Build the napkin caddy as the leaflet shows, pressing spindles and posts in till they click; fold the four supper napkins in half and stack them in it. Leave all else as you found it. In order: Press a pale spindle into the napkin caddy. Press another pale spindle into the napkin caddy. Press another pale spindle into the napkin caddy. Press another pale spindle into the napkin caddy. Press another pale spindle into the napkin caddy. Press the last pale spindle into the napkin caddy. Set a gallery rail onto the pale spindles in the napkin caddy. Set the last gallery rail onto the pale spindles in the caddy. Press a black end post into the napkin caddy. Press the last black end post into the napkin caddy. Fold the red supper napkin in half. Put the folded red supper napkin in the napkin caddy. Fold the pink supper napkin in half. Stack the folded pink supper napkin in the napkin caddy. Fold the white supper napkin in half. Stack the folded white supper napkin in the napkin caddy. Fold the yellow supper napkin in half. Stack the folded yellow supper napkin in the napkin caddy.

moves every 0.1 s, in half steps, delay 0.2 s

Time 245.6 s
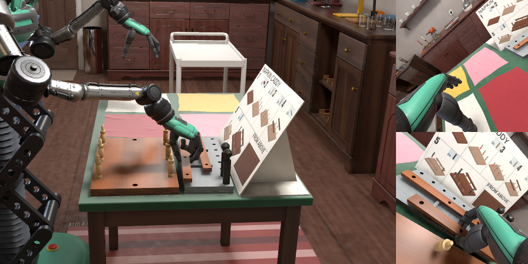C520 R495651608501600500600499509018t515531624i523565625m507564625r490541557l479541552e405586560 L450604734500600500401500489096t515512623i521394624m504394625r487393622l472396602e361600754

R504496498
R506490499
R507486501
R506484499
R506486499
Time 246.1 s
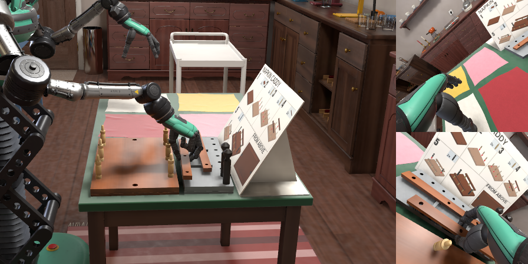C520 R494649608501600500600499509018t515531624i523565625m507564625r490542556l478542551e405585559 L450604734500600500401500489096t515512623i521394624m504394625r487393622l472396602e361600754

R504490500
R505496497
R505500497
R506502499
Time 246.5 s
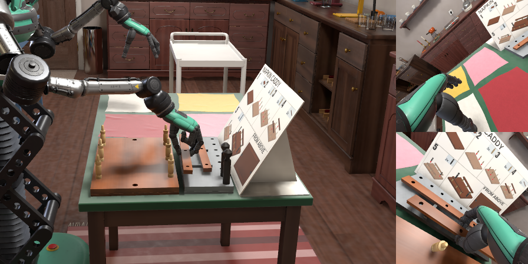C520 R494646608501600500600499509018t515531624i523565625m507564625r490542556l478542551e405584558 L450604734500600500401500489096t515512623i521394624m504394625r487393622l472396602e361600754

hold
hold
R504498500
R504488500
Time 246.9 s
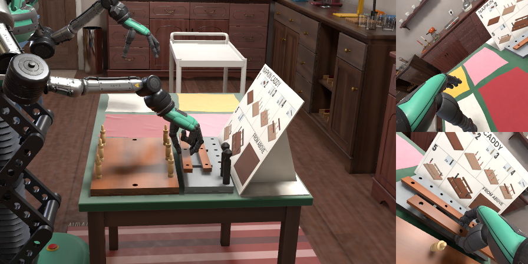C520 R494645608501600500600499509018t515531624i523565625m507564625r490542556l478542551e405584558 L450604734500600500401500489096t515512623i521394624m504394625r487393622l472396602e361600754

R506476499
R506468499
R504462500501498502500
R501460502
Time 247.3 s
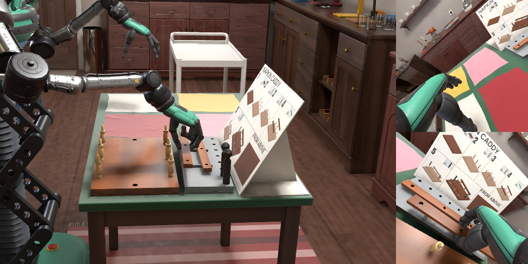C520 R494641608501600500600499509018t515531624i523565625m507564625r490542556l478542551e406583557 L450604734500600500401500489096t515512623i521394624m504394625r487393622l472396602e361600754

R489470510500498500500
R475484517498496501500
R466496522
R464502523501498502500
